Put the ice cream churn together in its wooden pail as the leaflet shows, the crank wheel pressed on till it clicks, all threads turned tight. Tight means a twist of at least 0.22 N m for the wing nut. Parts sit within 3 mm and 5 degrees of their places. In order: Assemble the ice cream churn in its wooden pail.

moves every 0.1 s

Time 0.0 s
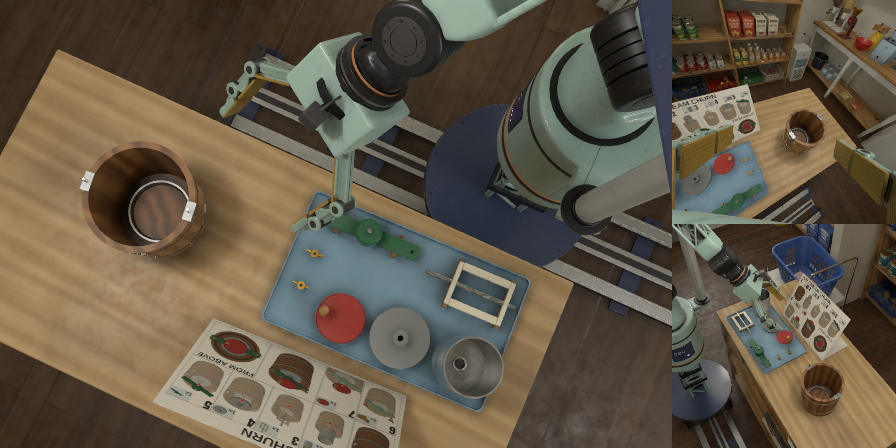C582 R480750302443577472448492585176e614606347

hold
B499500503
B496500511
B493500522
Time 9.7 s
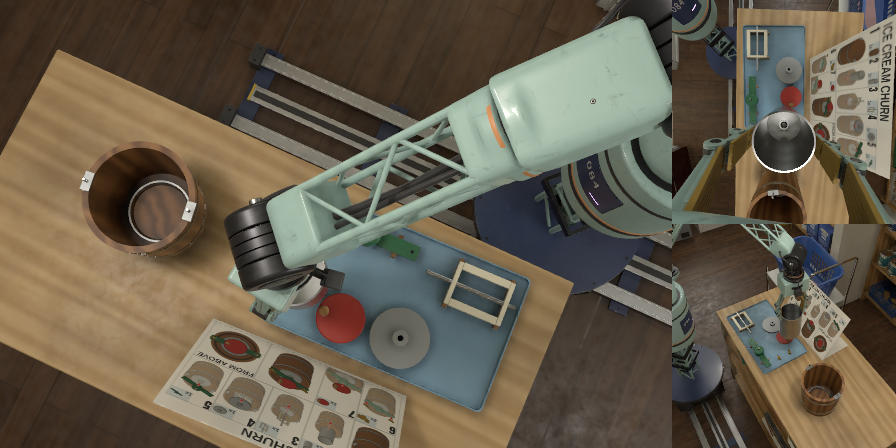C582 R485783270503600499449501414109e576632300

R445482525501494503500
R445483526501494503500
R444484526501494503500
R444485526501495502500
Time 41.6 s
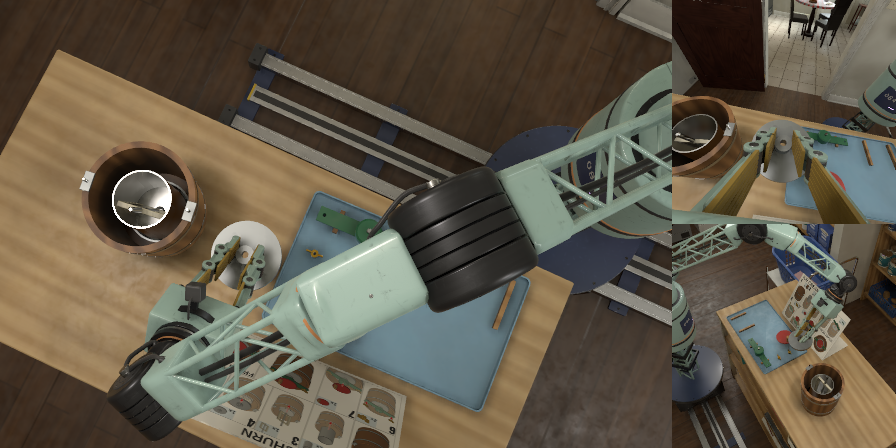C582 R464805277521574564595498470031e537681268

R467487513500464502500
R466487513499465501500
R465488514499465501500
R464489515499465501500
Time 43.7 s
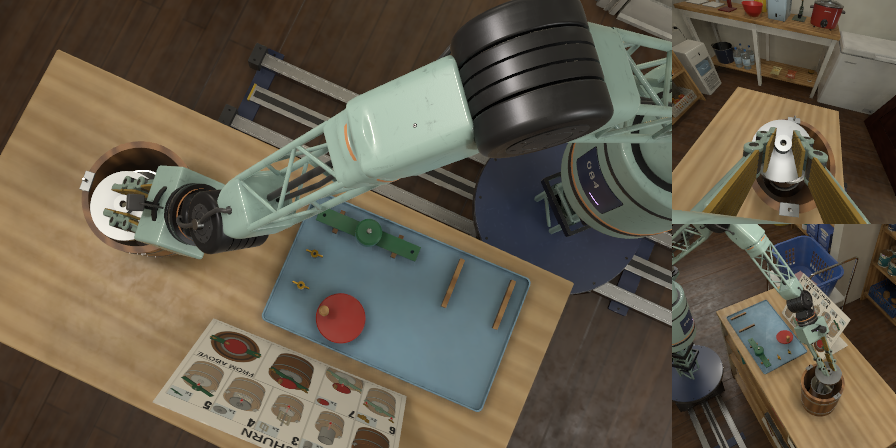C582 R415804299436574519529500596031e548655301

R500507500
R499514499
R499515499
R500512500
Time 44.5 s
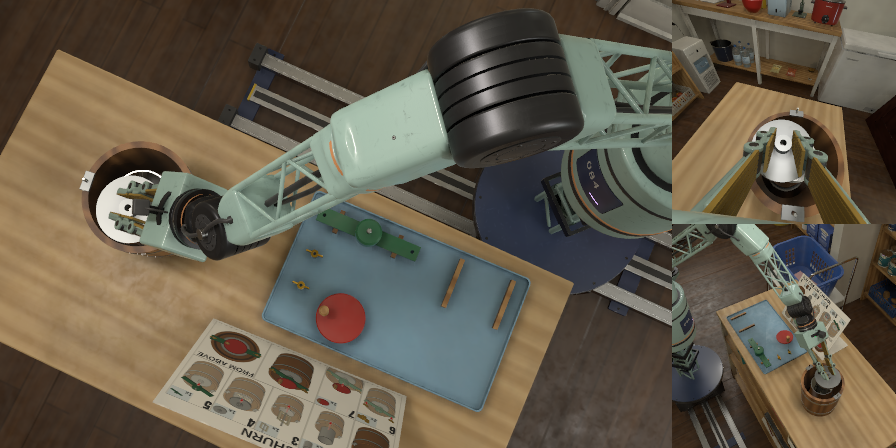C582 R415814299436574520529500596031e543660300

R503506507
R504503510
R504502511
R503503511
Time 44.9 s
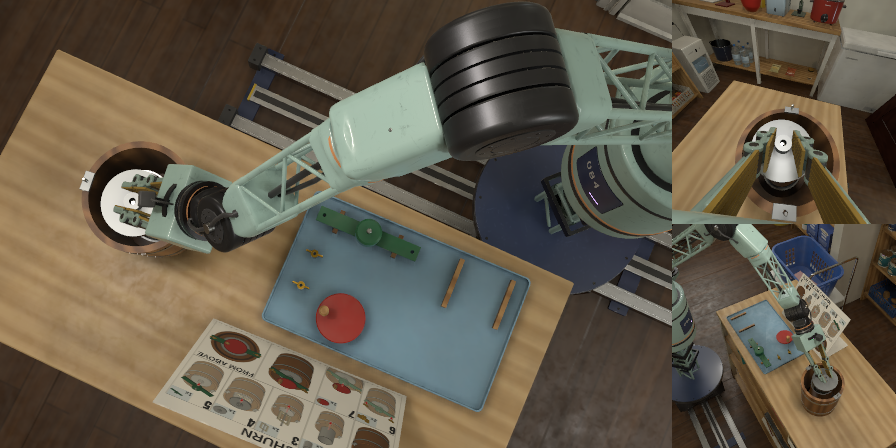C582 R416816302436574519529500596031e542660302

R503508508
R502512505
R500514502
R500513501
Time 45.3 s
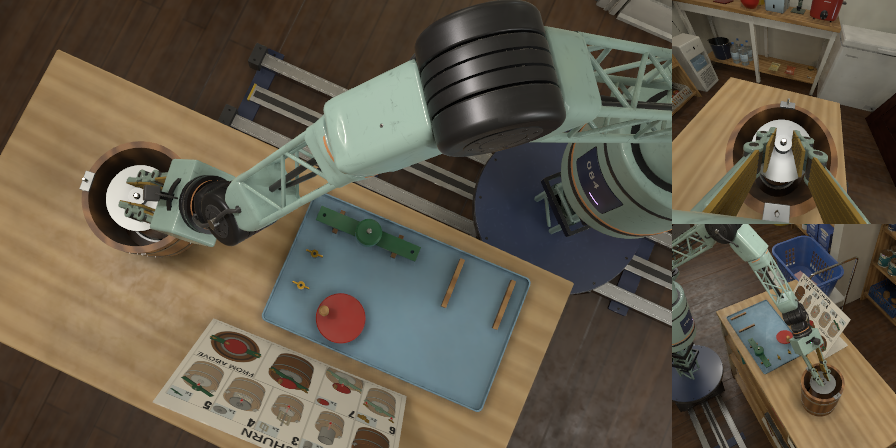C582 R417821305436574519529500596031e540663303

R501508500
R501504500
hold
R500500500
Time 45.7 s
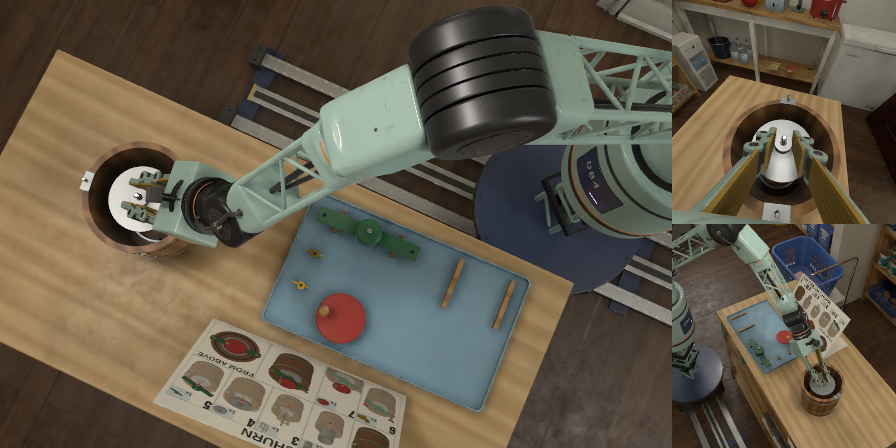C582 R417823305436574520529500596031e539664302

hold
hold
R500501500500500500524
hold
hold
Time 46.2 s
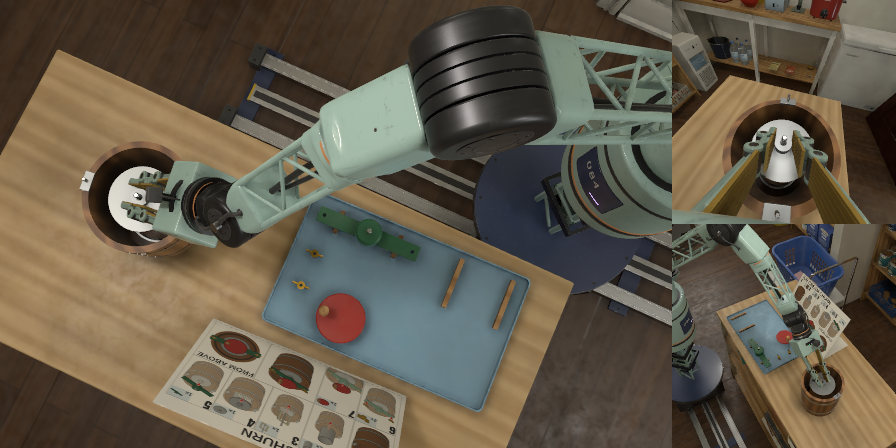C582 R417823305436574520529500596031e539664302

hold
hold
hold
hold
hold
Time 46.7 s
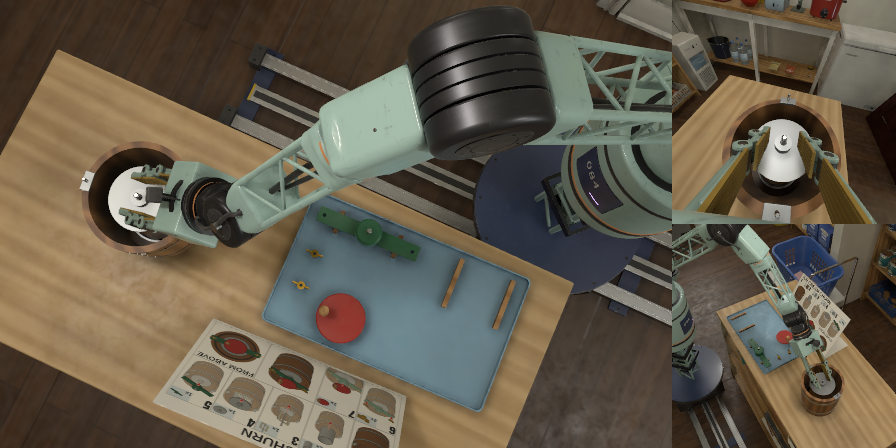C582 R417824305436574520529500596056e539664302

R502493499
R505485499
R508478498
R511476497500500499530
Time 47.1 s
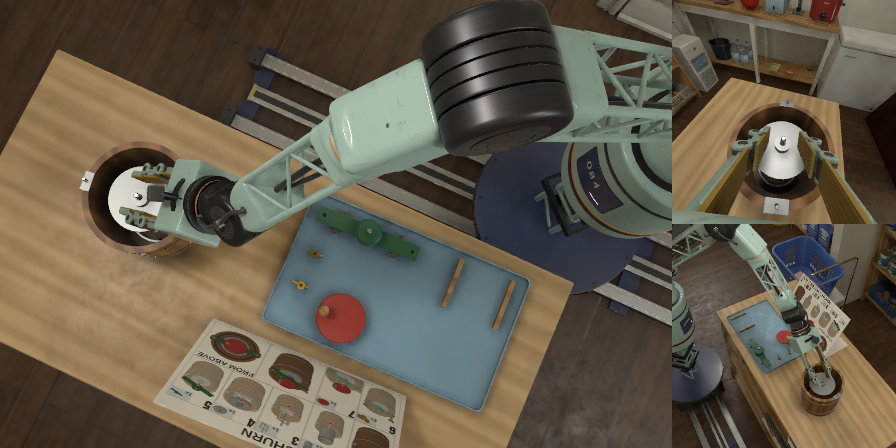C582 R419818304436574519529500596056e542660303

R518473496500502499500
R526471494500503500500
R537479491500504500500
R547490490501506499500
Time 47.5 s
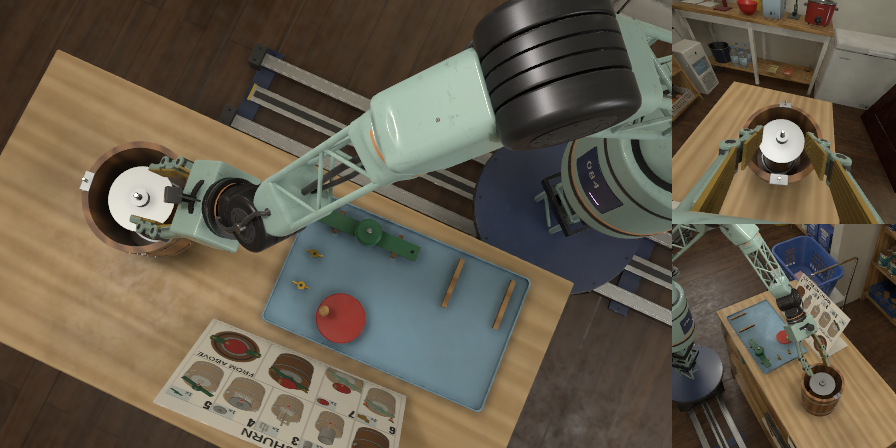C582 R430806301436574521532501595086e553649301

R550498490501507499500
R551504490501507499500
R551508491501507498500
R551511491501507498500
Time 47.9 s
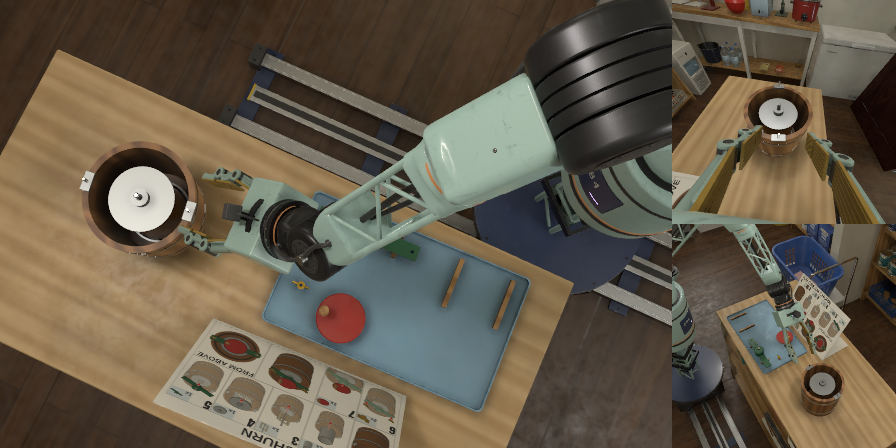C582 R452807296438574527540501591086e563643294

R551513491501508498500
R551515491501508498500
R550516491501508498500
R550517492501508498500
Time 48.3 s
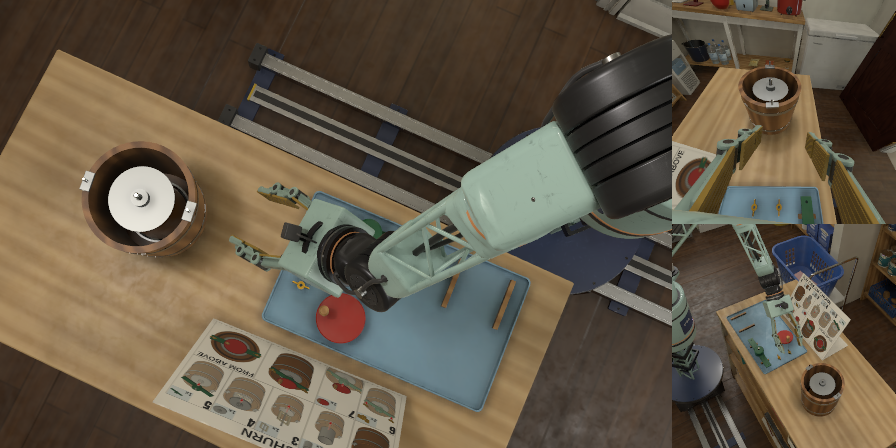C582 R474812292441574533550501587086e568642284

R550519492501508498500
R549521492501509498500
R548522493500509498500
R547523493500508498500
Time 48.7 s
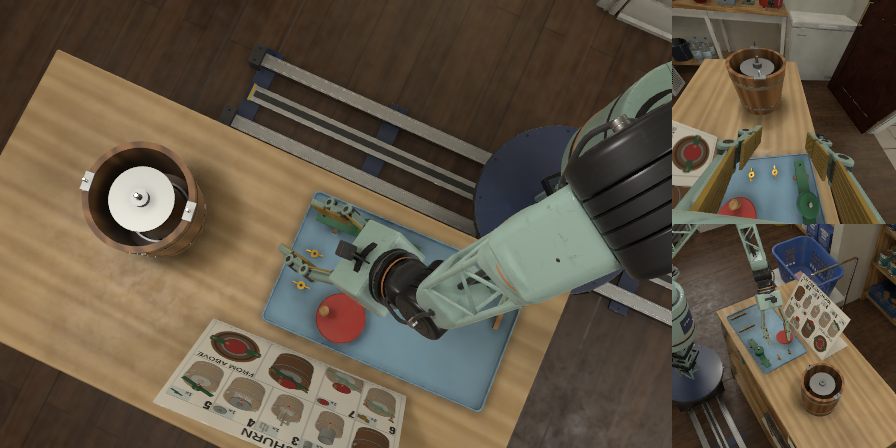C582 R496820287445574539559501581086e571645272

R547524494501507498500
R547526494501507498500
R545528495501508498500
R543531496500507498500
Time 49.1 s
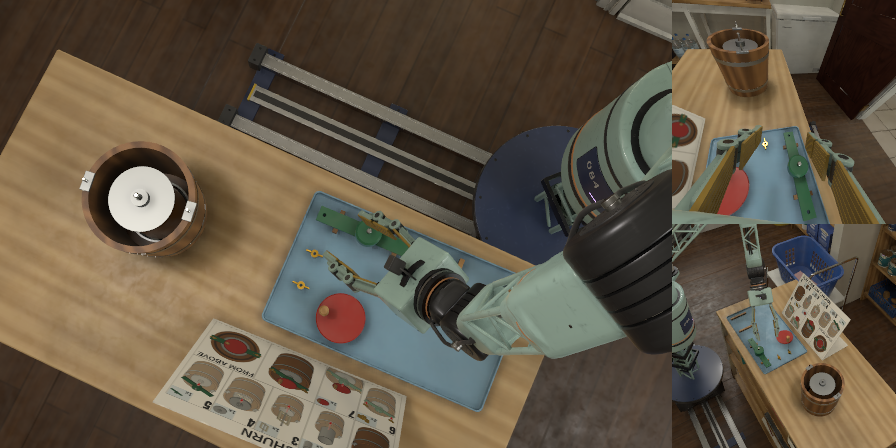C582 R516831285449574544567501574086e572652257

R537534498500506498500
R530533501500505498500
R519530504500504497500
R510524505500503498500
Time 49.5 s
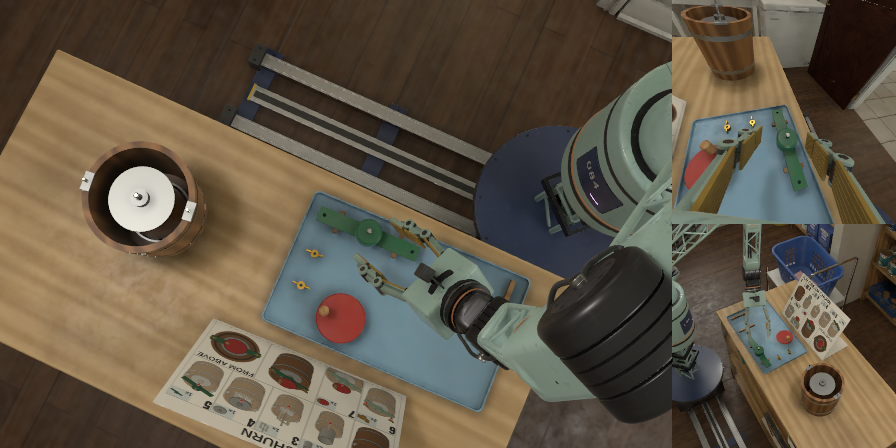C582 R529845284453574548572501570086e569664244

R502517505500503498500
R499511503
R499505503
R500502501
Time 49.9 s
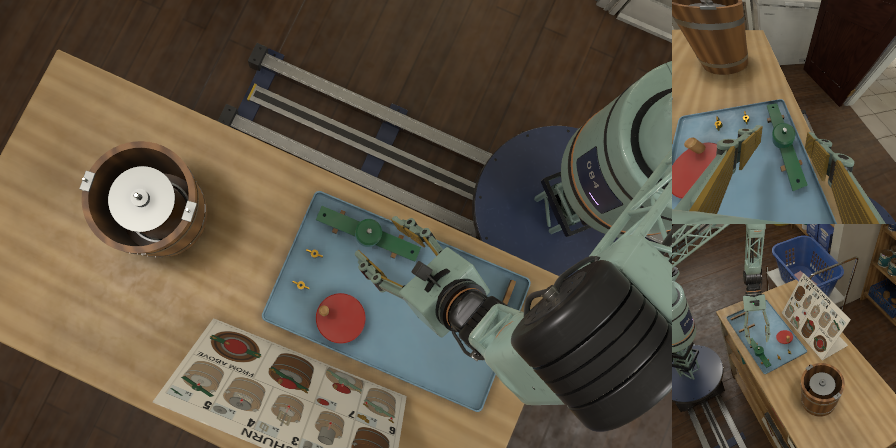C582 R529850286455574549573499568086e565669242

hold
hold
hold
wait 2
R495508505
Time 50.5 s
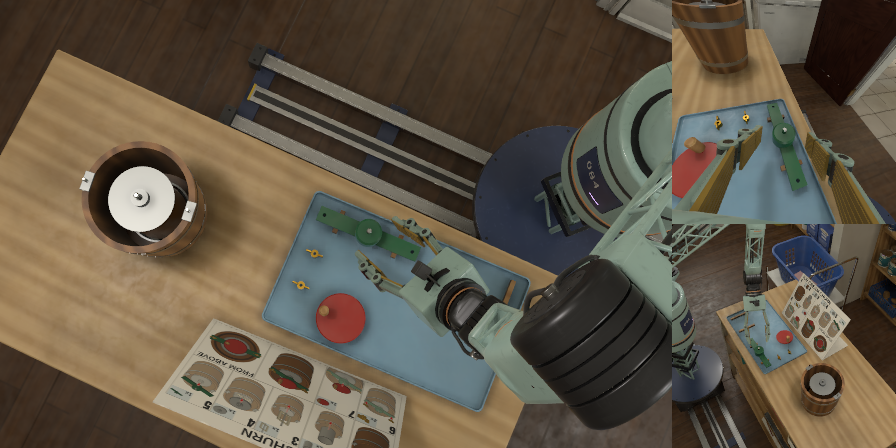C582 R529850286455575549573499568086e565669242

R491515510
R489518512
R491515510
R491513508
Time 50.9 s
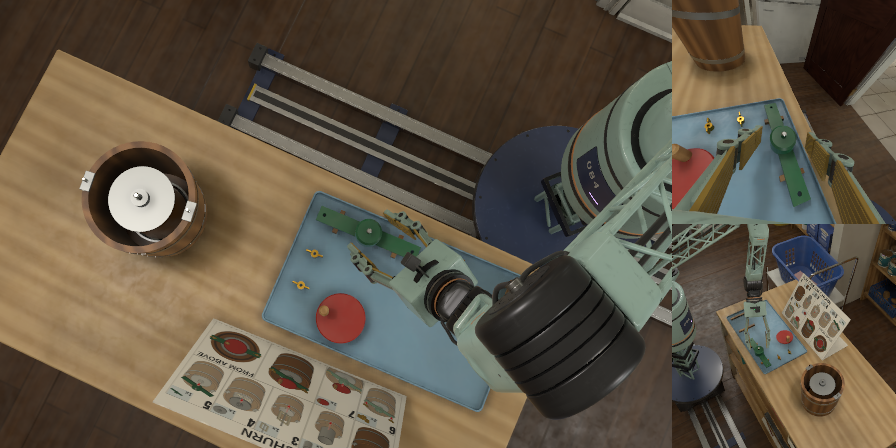C582 R525857291456575549574499568086e556676244

R493512507
R496507505
R498503501
hold
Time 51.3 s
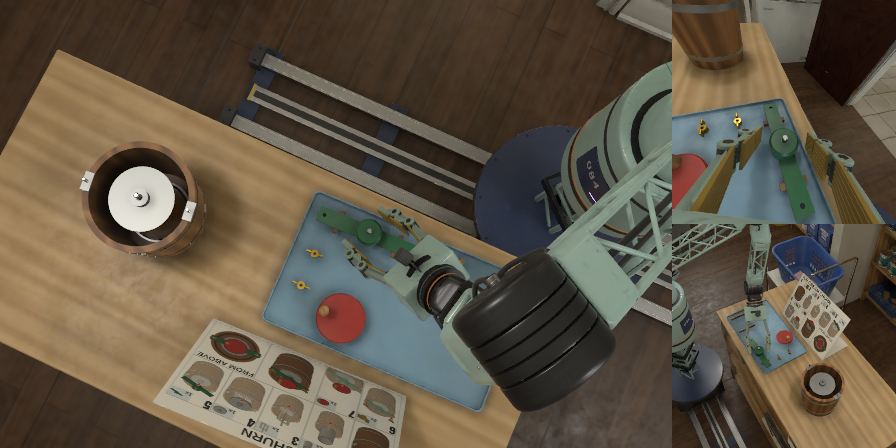C582 R523861293455575549574499568086e553679245

hold
hold
R500500501500500500460
R500500501500500500460
R500500500500500500460
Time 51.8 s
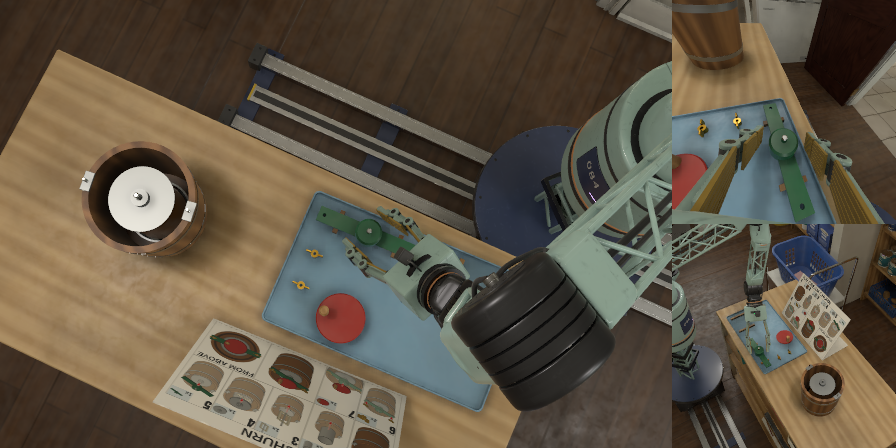C582 R523861293455575549573499568075e552680245

R500500499500500500460
R500500500500500500460
R500500500500500500460
R500500500500500500490
R500500500500500500490
R500500500500500500490
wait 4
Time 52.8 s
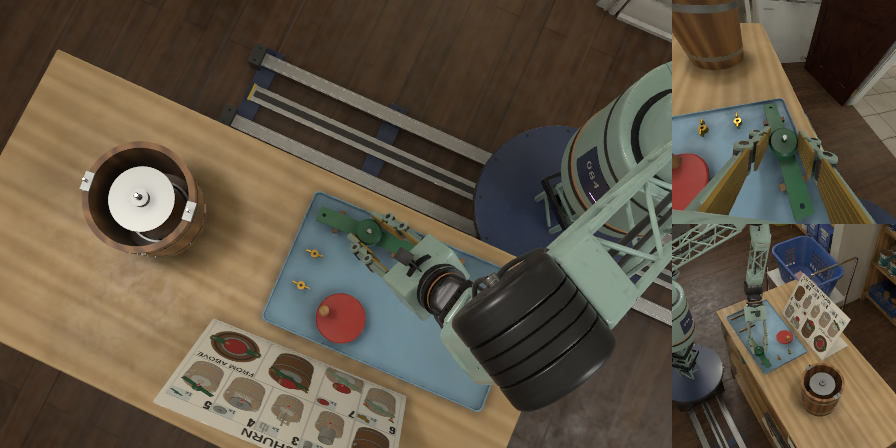C582 R523861293455575549573499568053e552680245

R500492500
R500483500
R500472500
R498462500
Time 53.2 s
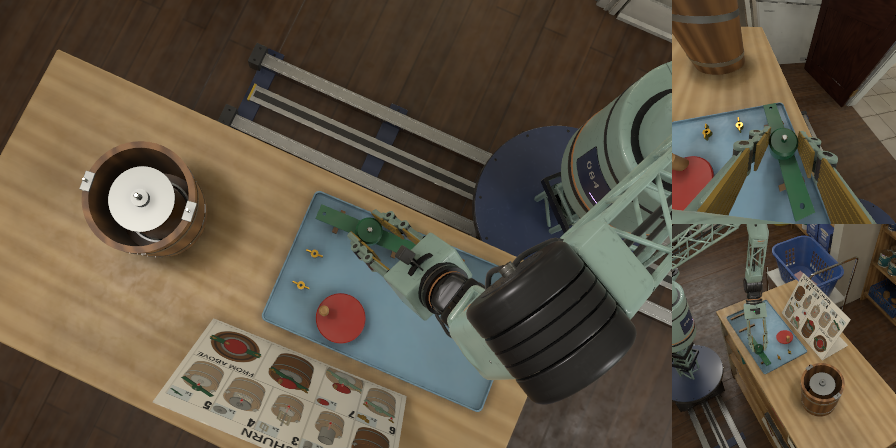C582 R523854293455575549573499568053e556672248

R494452501500500500500
R489446502500499500500
R480445503
R471446503501499501500
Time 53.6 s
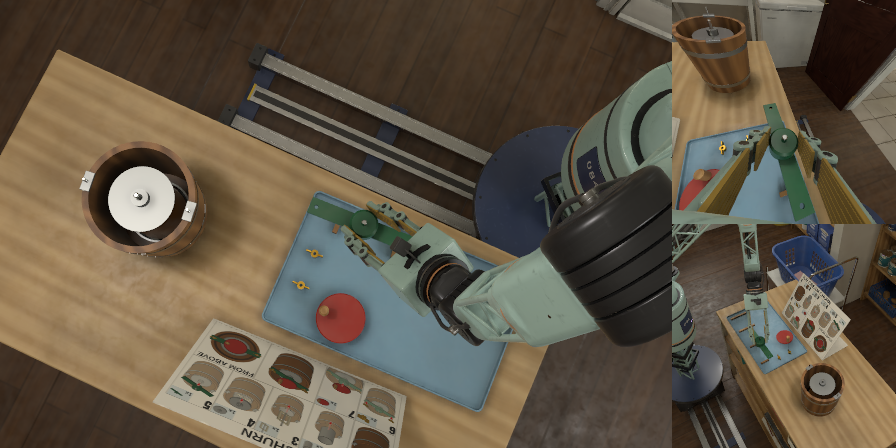C582 R518831293455576547572499569053e569650263

R462450503
R456455503501498502500
R450462504
R446467505501498503500
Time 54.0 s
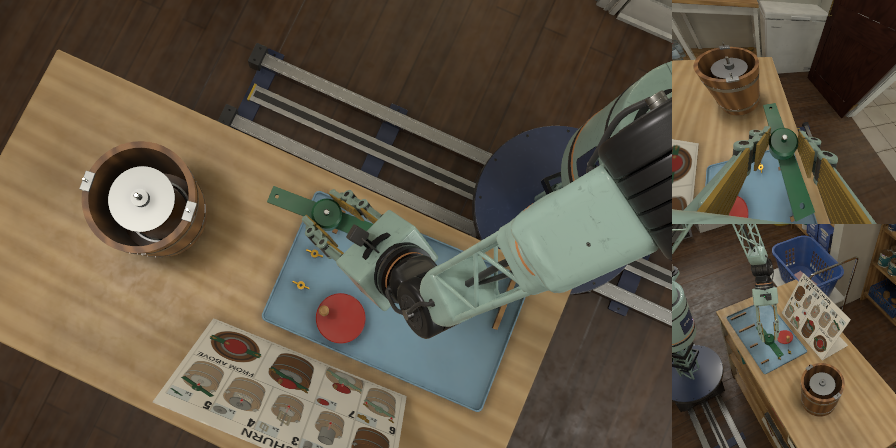C582 R499812295456576547571499570053e576638279

R443473505501497503500
R441477505
R439481506501497503500
R439485506
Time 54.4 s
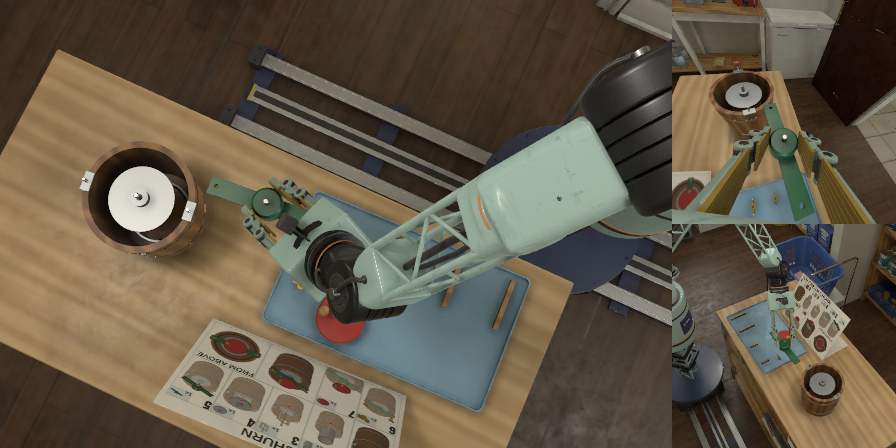C582 R473802298455576546570498571053e571639287

R438489505500497503500
R438492505500496503500
R437495506
R437499506501497504500
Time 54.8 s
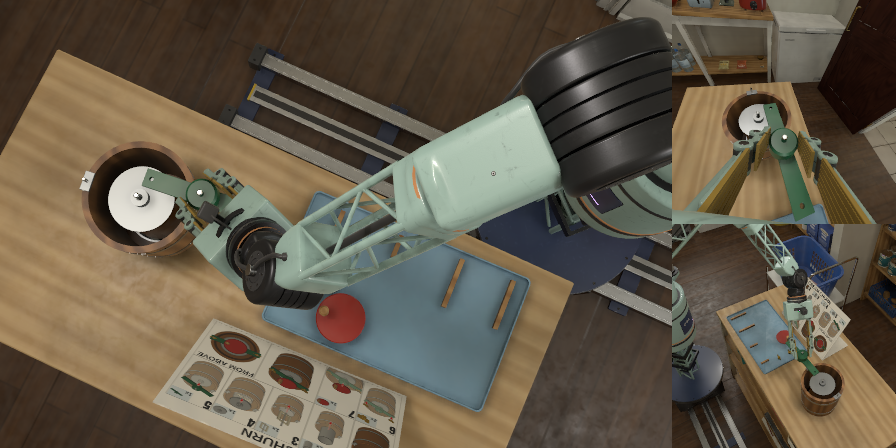C582 R446798301454577545568498573053e560646291

R440502505501497504500
R445505505
R456506504500497504500
R467508503
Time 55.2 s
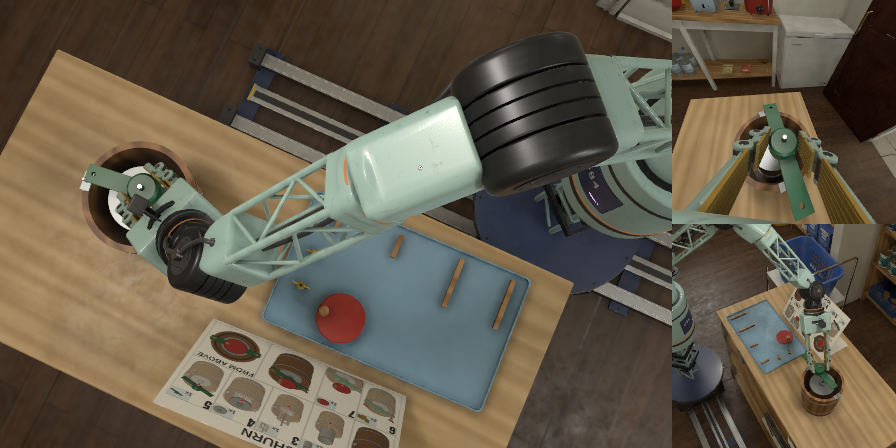C582 R422800304453576544567499574053e547657293

R482507502
R491506500
R498504499
hold
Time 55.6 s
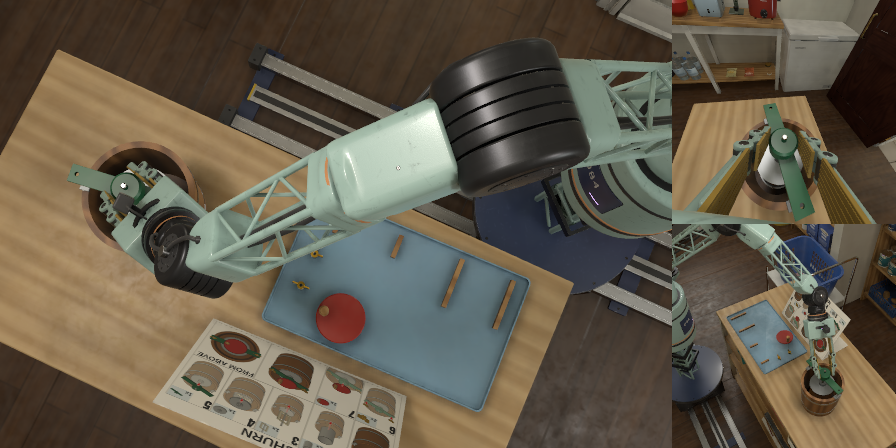C582 R417803305450575544566500575053e544661293

hold
hold
R500500500500500499500
hold
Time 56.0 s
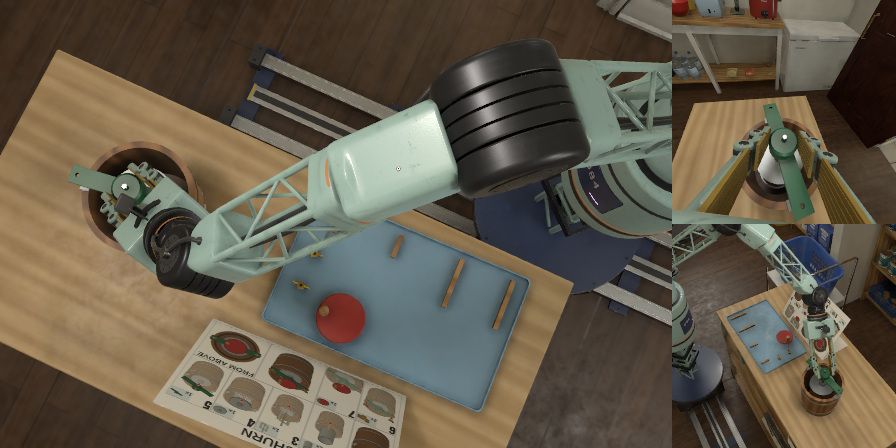C582 R417803304450575543566500575053e544661293

R500499500
hold
hold
hold
R500506500
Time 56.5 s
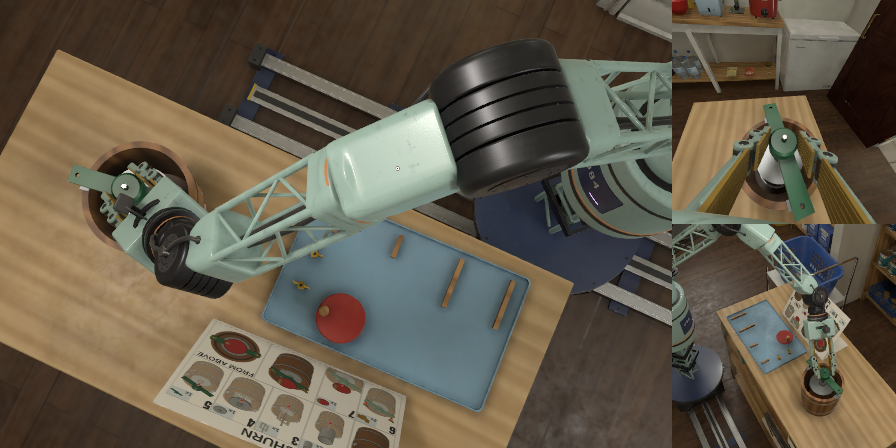C582 R417803304450575543566500575053e544661293

R500512500
R500513500501499501500
R501511499
R500510499500500500500
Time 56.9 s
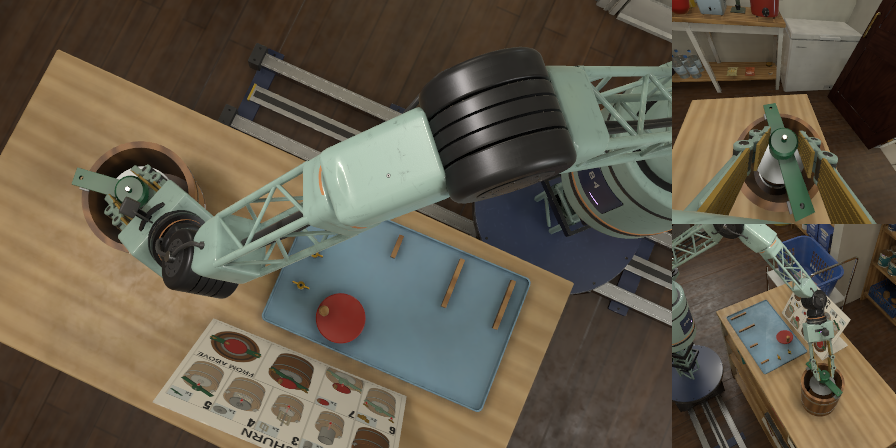C582 R417809304449574544565500576053e542664292

R500511500
R500510500
R500509500
R500507500
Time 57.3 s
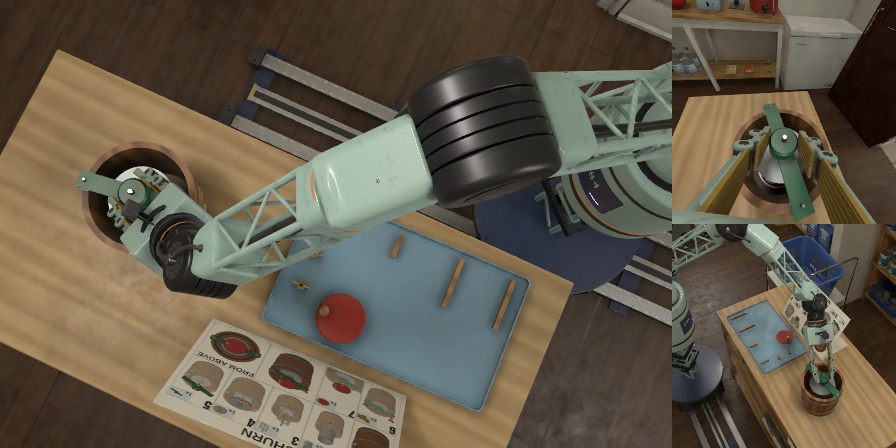C582 R417814304450575544565499576053e539667291

R500504500
hold
hold
hold
R501500500500500500522
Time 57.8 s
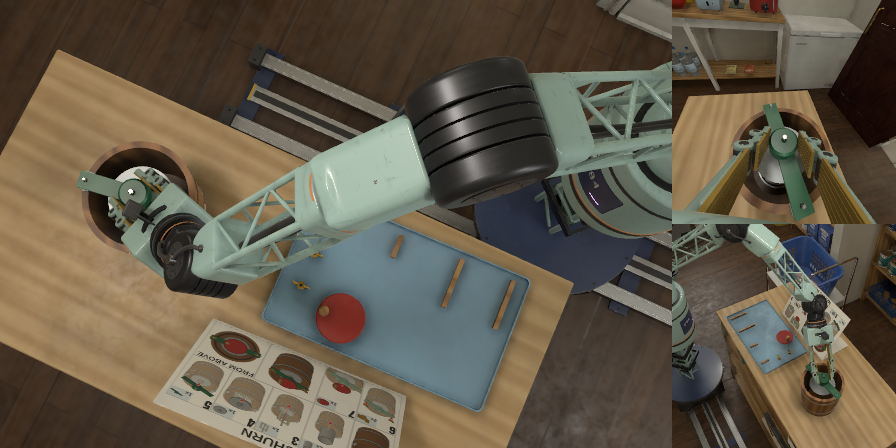C582 R417815304450575544565500576053e539667291

hold
hold
hold
hold
hold
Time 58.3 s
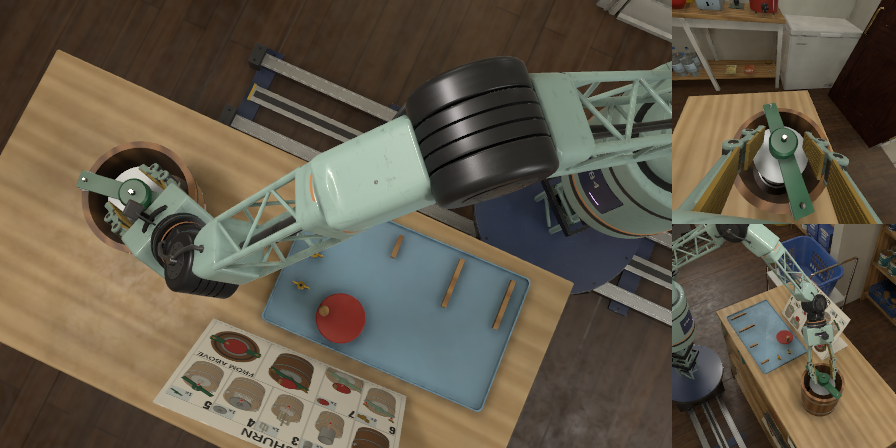C582 R417815304450575544565500576075e539667291

hold
hold
R502494498
R504486496
R506478495
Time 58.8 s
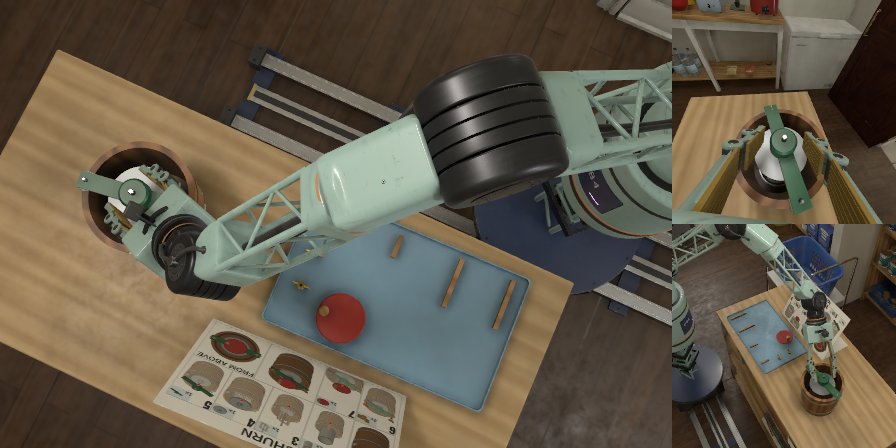C582 R418811303450575544565500576075e541665291

R508476495500500500465
R515476493499499498500
R524479490497499496500
R536488489496498494500
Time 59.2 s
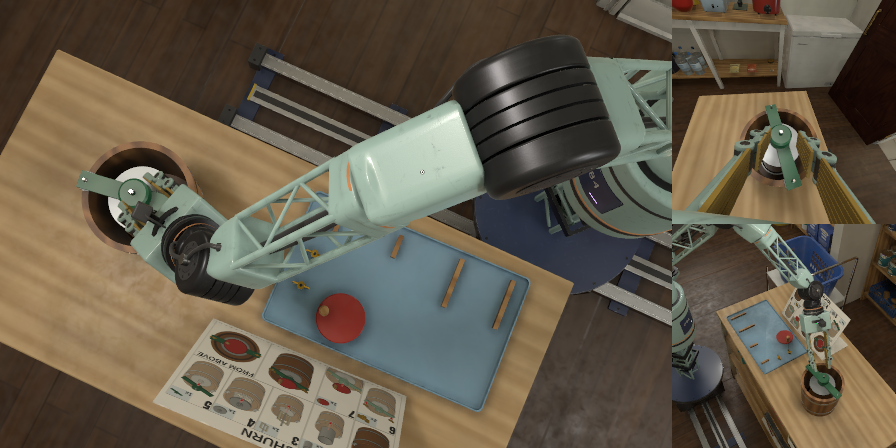C582 R426801300451577541564500577044e549656292

R545499488495497493500
R548507488494496492500
R549513489493496490500
R548518490493496489500
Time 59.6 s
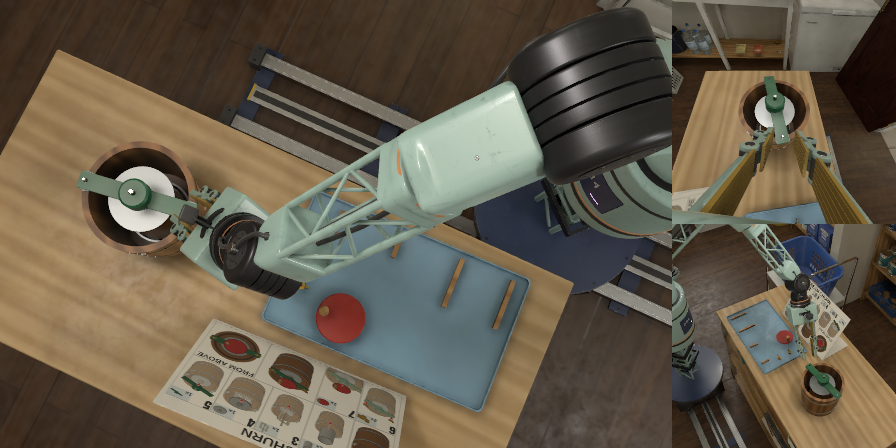C582 R447805294456585531558501581040e559646293

R548521491493496488500
R547524491493496487500
R545526492493496487500
R544529492493496487500
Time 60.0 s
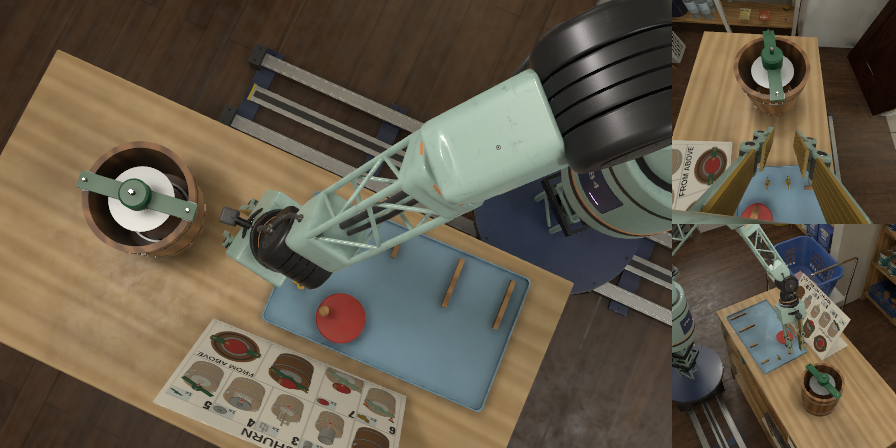C582 R467815289468593520553500585040e563643295

R542531492492495487500
R539535493493495487500
R537538494493495487500
R534541493493496488500
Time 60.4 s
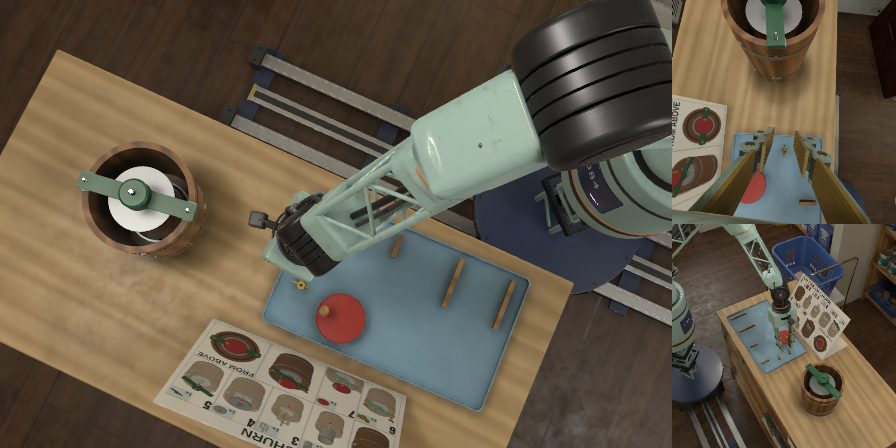C582 R484830286482598510546500589040e559645296

R530542495494496488500
R525543496495496489500
R519542497495497491500
R512537498496497493500
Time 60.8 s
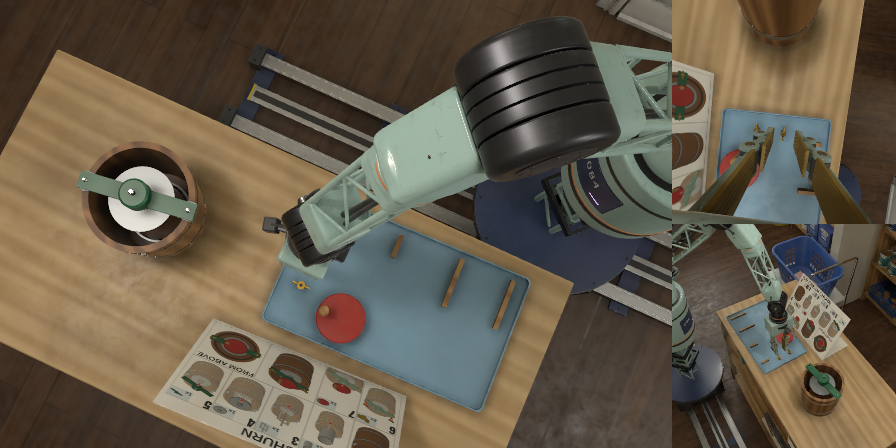C582 R494848284494600503541499591040e549655295

R507530498497498494500
R504522499497499496500
R501515500498499498500
R500507501499499499500
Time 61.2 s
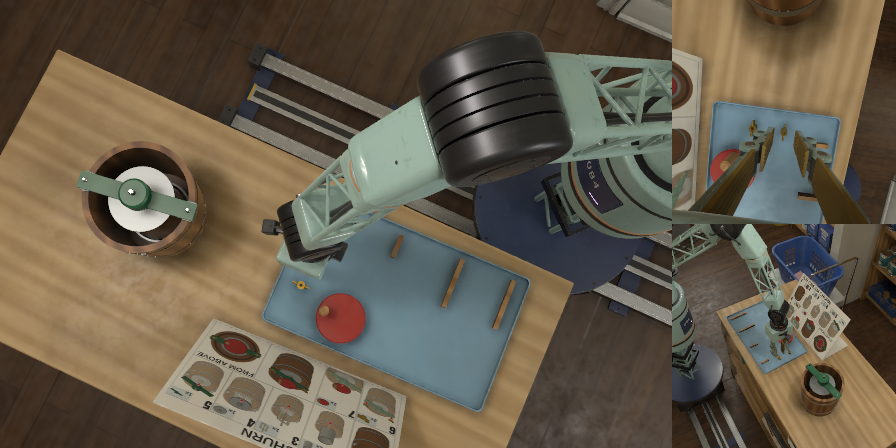C582 R495857284500600500539500592040e541663296

R500502500
hold
hold
hold
hold
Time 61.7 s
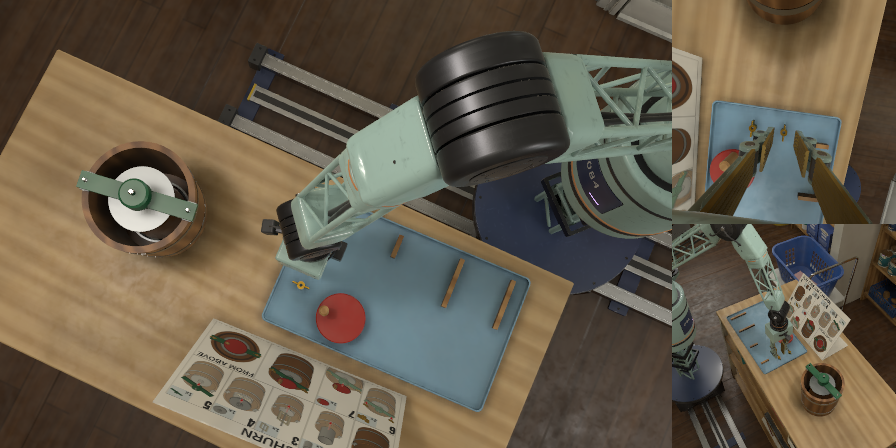C582 R495857284500600500539500592040e541664296

hold
R500511500
R500521500
R499523499
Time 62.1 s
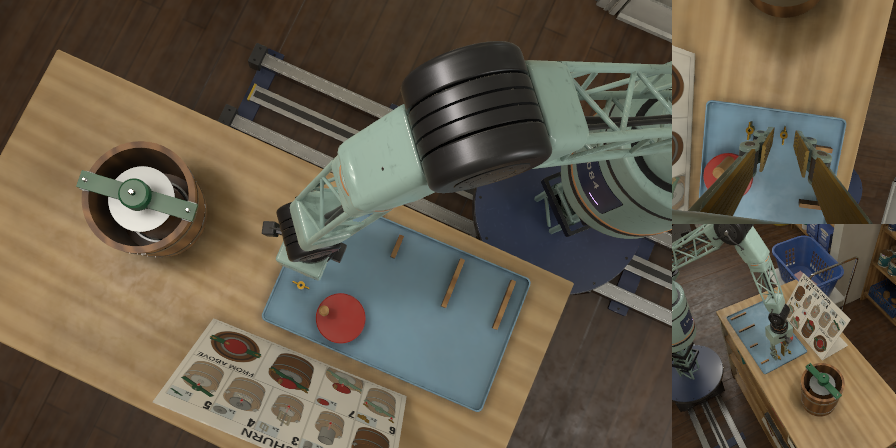C582 R495863284500600500539500592040e538667295

R499517500
R500511500
R500506500
hold
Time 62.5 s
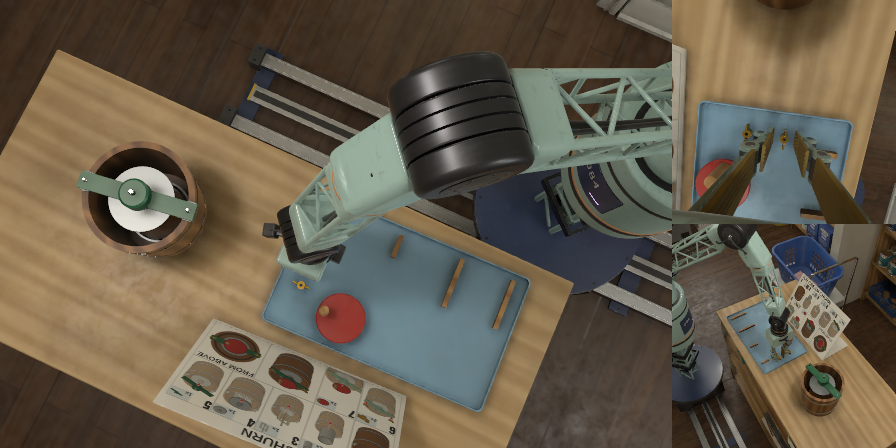C582 R495867284500600500539500592040e535672294

hold
hold
R500500500500500500460
hold
hold
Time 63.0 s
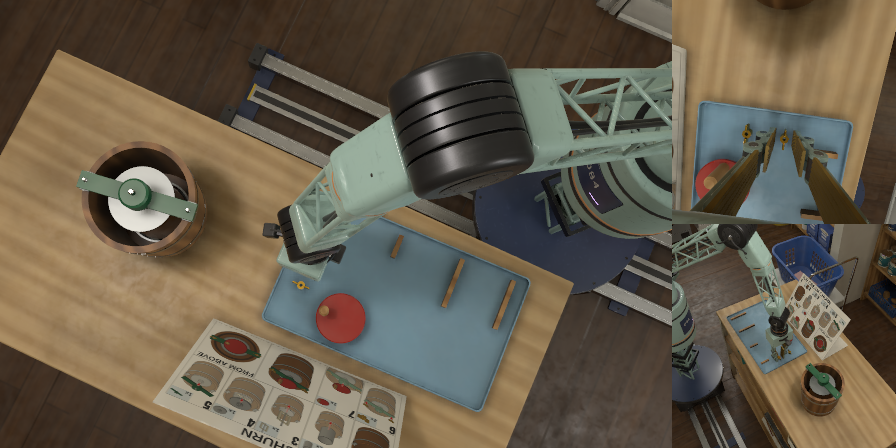C582 R495867284500600500539500592026e535672294

hold
hold
hold
hold
hold
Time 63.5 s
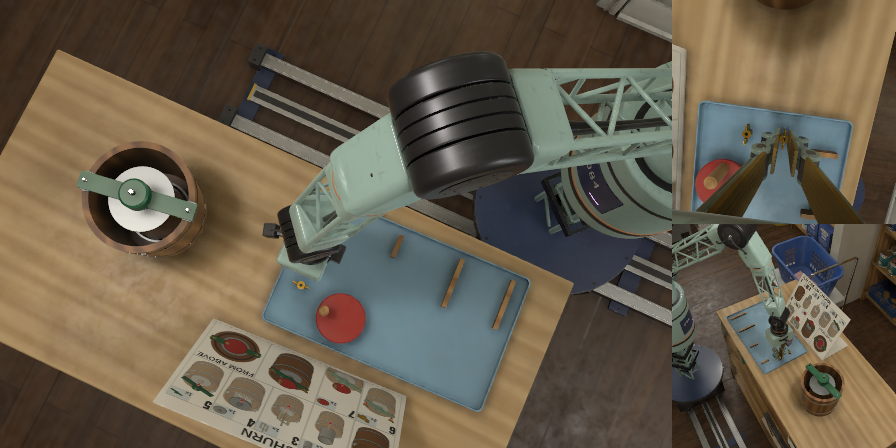C582 R495867284500600500539500592015e535672294

R500492500
R500484500
R500474500
R498466500500499499500
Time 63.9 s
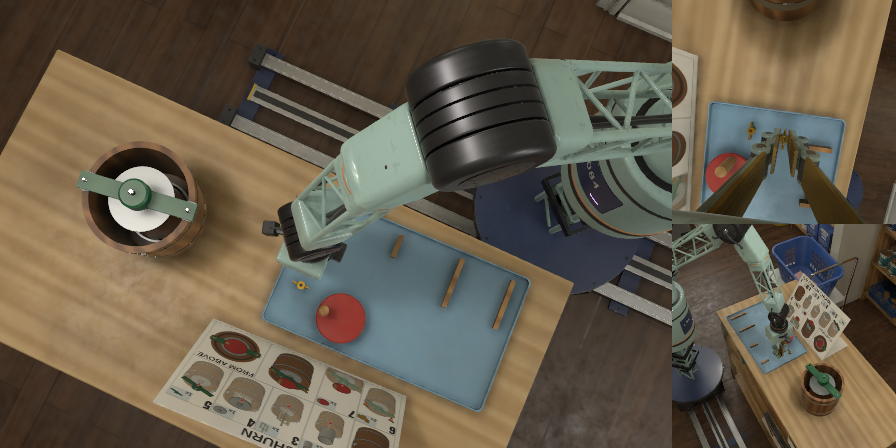C582 R495859284499600500539500592015e539666295

R492457502500497499500
R485452504500496499500
R479452505500496499500
R473454506500496499500
